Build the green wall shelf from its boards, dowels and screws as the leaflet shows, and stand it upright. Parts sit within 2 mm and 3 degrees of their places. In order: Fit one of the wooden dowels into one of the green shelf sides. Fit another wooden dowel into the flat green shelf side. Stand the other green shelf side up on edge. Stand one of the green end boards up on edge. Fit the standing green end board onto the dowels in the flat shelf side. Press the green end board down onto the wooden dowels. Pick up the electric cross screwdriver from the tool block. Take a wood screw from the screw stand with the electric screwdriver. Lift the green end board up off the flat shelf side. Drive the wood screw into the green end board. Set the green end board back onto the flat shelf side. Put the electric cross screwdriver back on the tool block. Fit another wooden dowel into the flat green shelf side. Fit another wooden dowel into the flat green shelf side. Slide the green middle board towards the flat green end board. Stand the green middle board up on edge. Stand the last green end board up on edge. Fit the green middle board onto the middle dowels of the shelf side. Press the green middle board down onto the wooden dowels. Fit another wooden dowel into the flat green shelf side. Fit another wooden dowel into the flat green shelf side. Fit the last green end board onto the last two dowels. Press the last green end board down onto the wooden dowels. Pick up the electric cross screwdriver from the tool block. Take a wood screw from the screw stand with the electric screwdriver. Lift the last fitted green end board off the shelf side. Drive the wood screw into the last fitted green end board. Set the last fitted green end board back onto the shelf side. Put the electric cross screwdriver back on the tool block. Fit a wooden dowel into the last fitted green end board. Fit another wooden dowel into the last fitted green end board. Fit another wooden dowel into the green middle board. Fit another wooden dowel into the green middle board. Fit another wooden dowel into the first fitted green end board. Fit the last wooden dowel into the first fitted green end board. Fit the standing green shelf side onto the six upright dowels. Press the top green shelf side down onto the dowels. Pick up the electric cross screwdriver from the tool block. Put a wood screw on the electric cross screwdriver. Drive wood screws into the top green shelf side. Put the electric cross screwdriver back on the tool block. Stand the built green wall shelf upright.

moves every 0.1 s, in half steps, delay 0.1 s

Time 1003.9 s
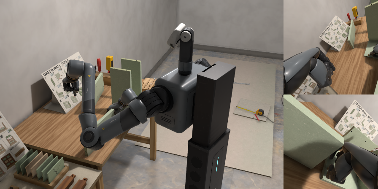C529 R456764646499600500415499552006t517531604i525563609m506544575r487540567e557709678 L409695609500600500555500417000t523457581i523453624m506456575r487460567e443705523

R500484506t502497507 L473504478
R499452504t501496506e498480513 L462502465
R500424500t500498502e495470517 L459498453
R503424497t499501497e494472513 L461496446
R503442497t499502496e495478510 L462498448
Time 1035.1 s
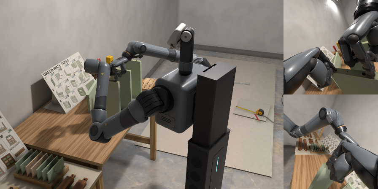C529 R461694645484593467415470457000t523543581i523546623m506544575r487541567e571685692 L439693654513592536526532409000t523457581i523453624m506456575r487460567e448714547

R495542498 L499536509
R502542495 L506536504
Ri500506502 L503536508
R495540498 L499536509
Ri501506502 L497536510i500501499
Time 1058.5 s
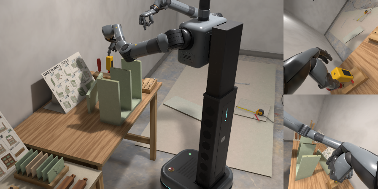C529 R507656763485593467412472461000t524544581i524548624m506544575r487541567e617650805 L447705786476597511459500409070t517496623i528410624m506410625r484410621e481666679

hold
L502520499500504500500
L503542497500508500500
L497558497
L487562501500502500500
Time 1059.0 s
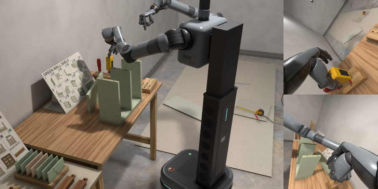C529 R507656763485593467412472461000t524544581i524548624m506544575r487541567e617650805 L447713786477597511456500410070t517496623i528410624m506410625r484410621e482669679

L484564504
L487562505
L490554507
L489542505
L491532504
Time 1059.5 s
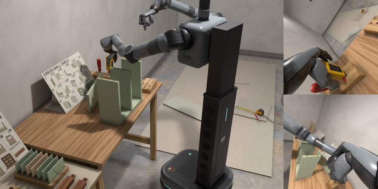C529 R507656763485593467412472461000t524544581i524548624m506544575r487541567e617650805 L444728787477597511455500410070t517496623i528410624m506410625r484410621e487671686

L494526502
L498514501
hold
hold
Lt500493500i499506500m500505500r500505500
hold
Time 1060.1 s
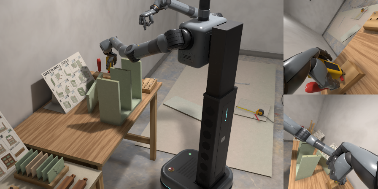C529 R507656763485593467412472461000t524544581i524548624m506544575r487541567e617650805 L443732788477597512455500410070t517496623i528410624m506410625r484410621e488671688

Li499506500m500505500r500505500
Lt500495500i499506500m500505500r500505500
Lt500495500i499505500m500505500r500505500
Li500505500m500505500r500505500
Lt500496500i500505500m500505500r500505500
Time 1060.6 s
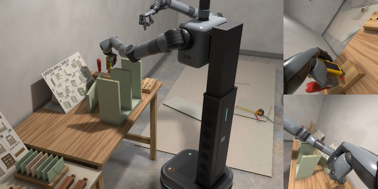C529 R507656763485593467412472461000t524544581i524548624m506544575r487541567e617650805 L443732788477597512456500410052t517487623i527420624m506418625r484418621e488671688

Lt500496500i500505500m500505500r500505500
Li500505500m500505500r500505500
Lt500496500i500505500m500505500r500505500
Li500504500m500505500r500505500
Lt500501500i500499500m500505500r500505500
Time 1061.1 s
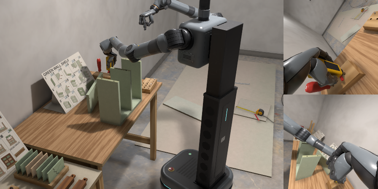C529 R507656763485593467412472461000t524544581i524548624m506544575r487541567e617650805 L443732788477597512456500410041t517483623i526426625m506426625r485425621e488671688

Lt499500500i500501500m500501500r501506500
Lt502477495i499512497m500505498
Lt505454484i498525493m500511496
Lt508443470i497533487m500517493
Lt508446471m500518493r501510497
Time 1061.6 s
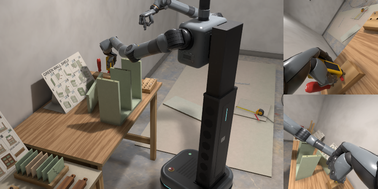C529 R507656763485593467412472461000t524544581i524548624m506544575r487541567e617650805 L443732788477597512456500410036t517479623i526428624m506427625r485431621e488671688

Lt508445470i497535486m500521493
Lt509446470
L500500500
Lm500521492
L500490500
L498472501
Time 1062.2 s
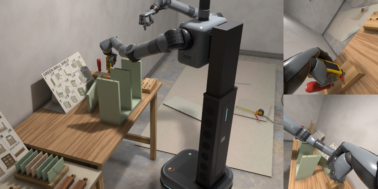C529 R507656763485593467412472461000t524544581i524548624m506544575r487541567e617650805 L443731788477597511456500410035t516479623i526428624m506427625r485431621e488671688

L499454503
L501446502
L502442499
L502442499
L500446500e485480489
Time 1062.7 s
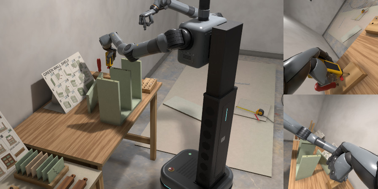C529 R507656763485593467412472461000t524544581i524548624m506544575r487541567e617650805 L443719788477597511455500410035t516479623i526428624m506427625r485431621e485668685

L500444500
L517452484500496500500
L546470459500490500500
L567488437500484500500
L580494427502480499500
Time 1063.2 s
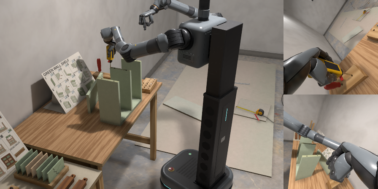C529 R507656764485593467412472461000t524544581i524548624m506544575r487541567e617651805 L449709782476597510460499408035t516479623i526428624m506427625r486432621e480670670

L583496425502480499500
L584500427500480500500
L583500430498480501500t510445469
L585500429499480498500
L584500438499480498500
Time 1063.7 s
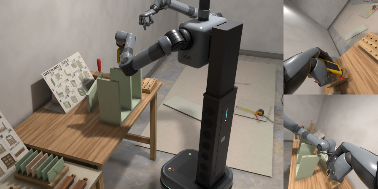C529 R507656764485593467412472461000t524544581i524548624m506544575r487541567e617651805 L470708761474596506478500402035t517479623i526428624m506427625r486432621e483678645

L585504451499480498500
L588508471500480500500
L589512490498480501500
L593514510498480501500
L595516529500480500500
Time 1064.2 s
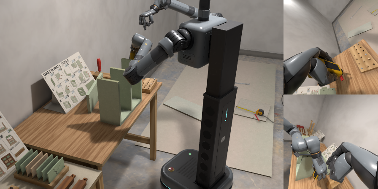C529 R507656763485593467412472461000t524544581i524548624m506544575r487541567e617650805 L493711751474597501497500400035t517479623i526428624m506427625r486432621e490687642

L594516543500480500500
L589518545500482500500
L576514541500484500500
L559510531500488500500
L538506518500494500500
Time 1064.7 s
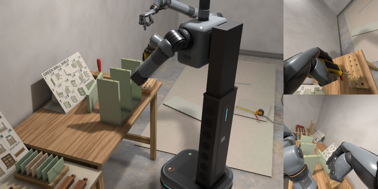C529 R507656764485593467412472461000t524544581i524548624m506544575r487541567e617650805 L516715761474597496514500401035t517479623i526428624m506427625r486432621e498696661

L518502506
hold
hold
hold
hold
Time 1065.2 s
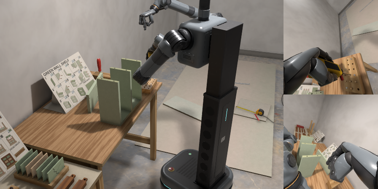C529 R507656763485593467412472461000t524544581i524548624m506544575r487541567e617650805 L519716763474597496516500401035t517479623i526428624m506427625r486432621e500697662

L499510498502500499500
L498520494503502497500
L498520494503502497500
L499514498
L500510500
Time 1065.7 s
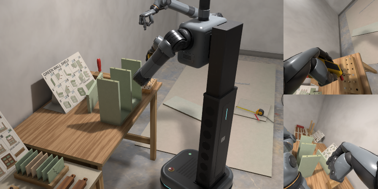C529 R507656763485593467412472461000t524544581i524548624m506544575r487541567e617650805 L519720762476597498515501401035t517479623i526428624m506427625r486432621e500698659

L500508500
L502508499
L502508499
L499508498
L499508498
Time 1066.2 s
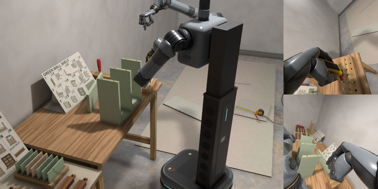C529 R507656763485593467412472461000t524544581i524548624m506544575r487541567e617650805 L519723762476597498515501401035t517479623i526428624m506427625r486432621e500698658

hold
hold
hold
L500486500
L500476500
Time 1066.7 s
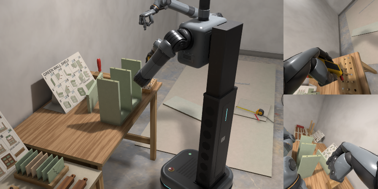C529 R507656763485593467412472461000t524544581i524548624m506544575r487541567e617650805 L519724762476597498515501401035t517479623i526428624m506427625r486432621e500698658

L502472499
L502472499
L503472501
L501472502e491490510
L500470500
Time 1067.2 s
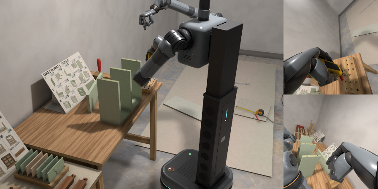C529 R507656763485593467412472461000t524544581i524548624m506544575r487541567e617650805 L519717762476597498515501401035t517479623i526428624m506427625r486432621e499697660

L500466500
L502464499
L502462499
L500472500
hold
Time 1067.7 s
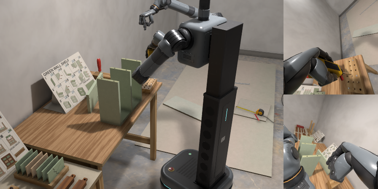C529 R507656763485593467412472461000t524544581i524548624m506544575r487541567e617650805 L519708762476597498515502401035t517479623i526428624m506427625r486432621e498695663

hold
hold
L502498499
hold
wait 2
L501518497499498498500
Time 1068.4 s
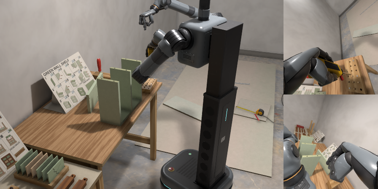C529 R507656763485593467412472461000t524544581i524548624m506544575r487541567e617650805 L519708762476597498515501401035t517479623i526428624m506427625r486432621e498695663

L503538497
L503546497498498496500
L502540499
L502524499499500498500
L502506499
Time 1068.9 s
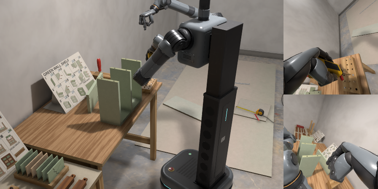C529 R507656763485593467412472461000t524544581i524548624m506544575r487541567e617650805 L519718762479598496516500401035t517479623i526428624m506427625r486433621e500697660

hold
hold
L502504499501500502500
L502510499503500503500
L501512497503500503500
L501508497
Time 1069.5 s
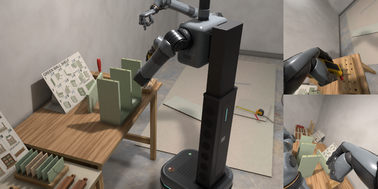C529 R507656763485593467412472461000t524544581i524548624m506544575r487541567e617650805 L519720762477597498516501401035t517479623i526428624m506427625r486433621e500698658

L502506499
L500506500
L500506500
L500508500
L502508499
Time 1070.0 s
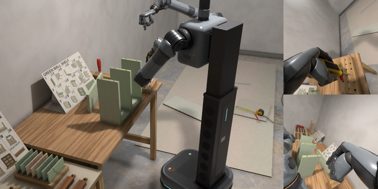C529 R507656763485593467412472461000t524544581i524548624m506544575r487541567e617650805 L519722762477597498516502401035t517479623i526428624m506427624r486433621e501698658

L501512497
hold
hold
hold
hold
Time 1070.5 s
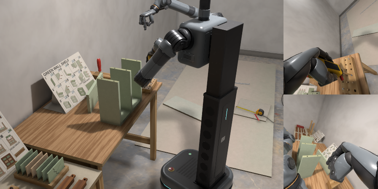C529 R507656763485593467412472461000t524544581i524548624m506544575r487541567e617650805 L520722762477597499516503401035t517479623i526428624m506427624r486433621e501698657

L497500499
L499490498
L500480500
L500472500
L502470499
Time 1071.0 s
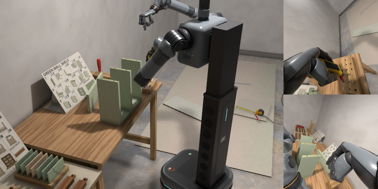C529 R507656764485593467412472461000t524544581i524548624m506544575r487541567e617650805 L519719762477597498516502401035t518479623i526428624m506427624r486433621e500698658

L502470499
L500470500
L500468500e488490514
L500462500
L500460500t507445469r500507498
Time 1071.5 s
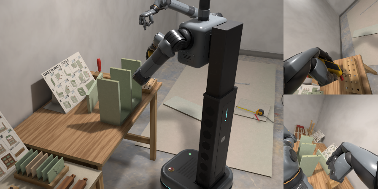C529 R507656763485593467412472461000t524544581i524548624m506544575r487541567e617650805 L519711762477597498516502401035t518479623i526428624m506427624r486433621e499696662

L502472499
hold
L500498500
hold
hold
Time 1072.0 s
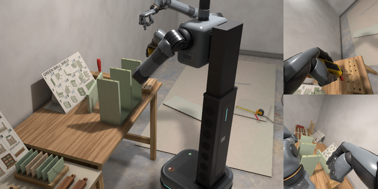C529 R507656763485593467412472461000t524544581i524548624m506544575r487541567e617650805 L519708762477597498516502401035t516479623i526428624m506427624r486432621e498696663

hold
L502518499500498500500
L502540499499498498500
L500548500498498496500
L500540500
L500524500499500498500
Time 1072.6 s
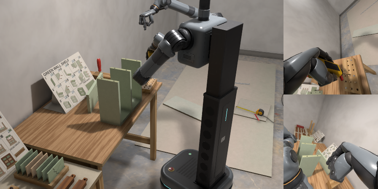C529 R507656763485593467412472461000t524544581i524548624m506544575r487541567e617650805 L519716762479598497518501402035t516479623i526428624m506427624r486432621e500698660

hold
hold
hold
L499504498502498504500
L499510498502498506500
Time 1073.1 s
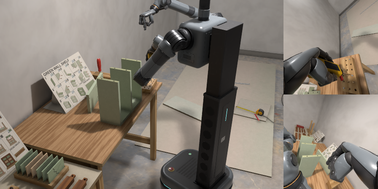C529 R507656763485593467412472461000t524544581i524548624m506544575r487541567e617650805 L519718762479598497518501402035t516479623i526428624m506427624r486432621e500698660

L499510498
L499508498
L502506499
L502506499
L502506499
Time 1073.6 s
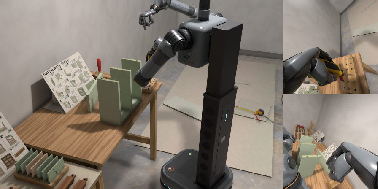C529 R507656763485593467412472461000t524544581i524548624m506544575r487541567e617650805 L519721762477597497518502402035t516479623i526428624m506427624r486432621e501698658

L500508500
L500508500
L499510498
hold
hold
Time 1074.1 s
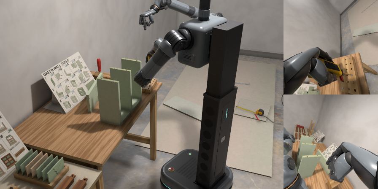C529 R507656763485593467412472461000t524544581i524548624m506544575r487541567e617650805 L519722762477597498518502402035t516479623i526428624m506427624r486432621e501698658

hold
hold
L499500498
L499490498
L500480500t510445469r500508498
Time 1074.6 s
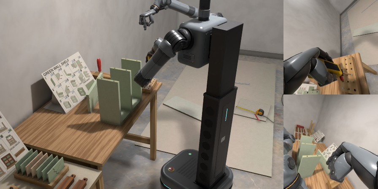C529 R507656763485593467412472461000t524544581i524548624m506544575r487541567e617650805 L519721762477597497518502402035t516479623i526428624m506427624r486432621e501699658

L500472500
L502470499
L502470499
L500470500
L501468502
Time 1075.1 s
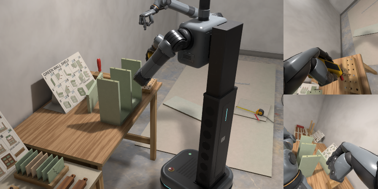C529 R507656763485593467412472461000t524544581i524548624m506544575r487541567e617650805 L519714761477597497518502402035t517479623i526428624m506428624r486433621e500698660

L500462500
L500460500
L502474499
L502488499
hold
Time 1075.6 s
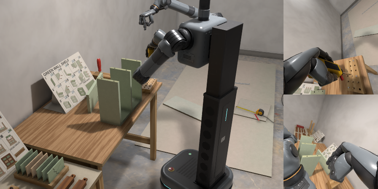C529 R507656763485593467412472461000t524544581i524548624m506544575r487541567e617650805 L519707762477597497518502402035t517479623i526428624m506428624r486433621e499696663

hold
hold
hold
L500518500e497498493
L502540499497502499500
L502546499497504497500
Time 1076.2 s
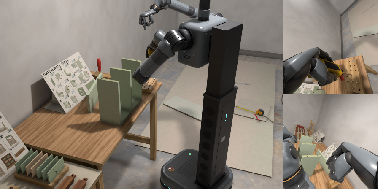C529 R507656763485593467412472461000t524544581i524548624m506544575r487541567e617650805 L519712762477597497518501402035t517479623i526428624m506428624r486433621e499696662

L502540499
L499524498499502498500
hold
L502498499
hold
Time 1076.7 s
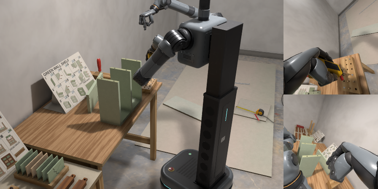C529 R507656763485593467412472461000t524544581i524548624m506544575r487541567e617650805 L519718762479598496516499401035t518479623i526428624m506428624r486433621e500697660

hold
L500506500501500502500
L498512501502500504500
L500512500502500504500
L500508500
L500508500
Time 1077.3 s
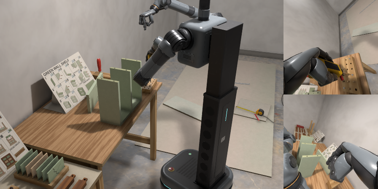C529 R507656763485593467412472461000t524544581i524548624m506544575r487541567e617650805 L519720762477597497516501401035t518479623i526428624m506428624r486433621e500698659

L500508500
L502506499
L502506499
L499508498
L499512498
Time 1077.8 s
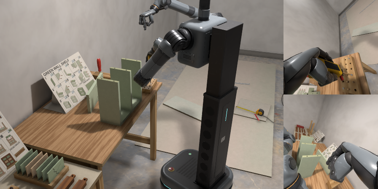C529 R507656763485593467412472461000t524544581i524548624m506544575r487541567e617650805 L519722762477597498516501401035t517479623i526428624m506428624r486433621e501698658

hold
hold
hold
hold
L497500499
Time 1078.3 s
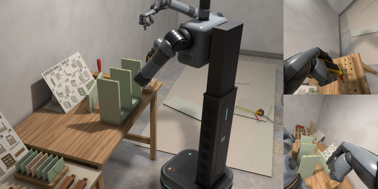C529 R507656763485593467412472461000t524544581i524548624m506544575r487541567e617650805 L519722762477597498516502401035t517479623i526428624m506428624r486433621e501698658

L497490499
L497480499
L500472500
L502470499
L504470500
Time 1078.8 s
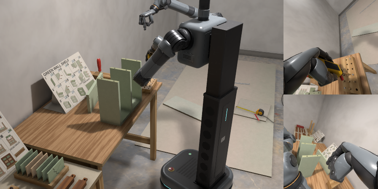C529 R507656763485593467412472461000t524544581i524548624m506544575r487541567e617650805 L519717762477597497516501401035t518479623i526428624m506428624r486433621e500698660

L502470499
L500468500
L500462500
L500460500
L502474499t507445469m500520493r500507498
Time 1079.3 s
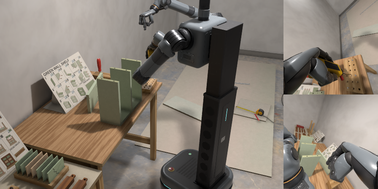C529 R507656763485593467412472461000t524544581i524548624m506544575r487541567e617650805 L519709762477597497516501401035t518479623i526428624m506428624r486433621e499696663

hold
L500496500
hold
L500498500
hold
L502510499
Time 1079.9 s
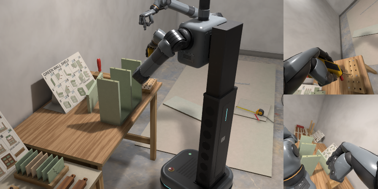C529 R507656763485593467412472461000t524544581i524548624m506544575r487541567e617650805 L519708762477597497516501401035t516479623i526428624m506427625r486432621e499696664

L502528499499498498500e500502489
L502542499
L504544498499498498500
L504534498499498498500
L502514499
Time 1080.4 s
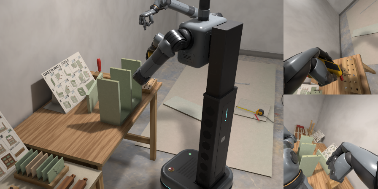C529 R507656763485593467412472461000t524544581i524548624m506544575r487541567e617650805 L520717762478598496517500402035t516479623i526428624m506427625r486432621e500698660

hold
hold
hold
hold
L500504500503500503500
L500508500504500505500
